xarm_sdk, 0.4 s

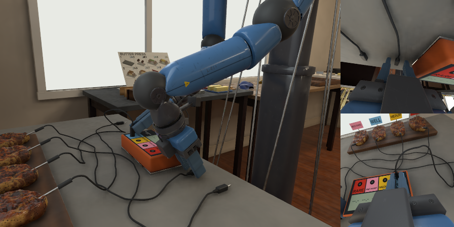R 456 -114 911, 83 -8 -55, -9 -100 0, 11. L 418 91 860, -51 3 -86, -6 -100 0, 36. Base. Camera 796 497 1132, -58 -77 -25, -80 60 2
right.set_servo_cartesian([456.1, -114.3, 910.5, 179.7, -57.0, -5.0])
right.set_gripper_position(96)
left.set_servo_cartesian([417.9, 91.5, 860.0, 179.9, 30.6, -3.6])
left.set_gripper_position(324)
base.move(0.0, 0.0, 0.0)

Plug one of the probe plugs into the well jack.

right.set_servo_cartesian([455.7, -115.5, 911.4, 179.4, -56.1, -4.9])
right.set_gripper_position(0)
left.set_servo_cartesian([420.8, 91.6, 858.9, 179.9, 30.8, -3.6])
base.move(0.1, 0.3, 0.0)
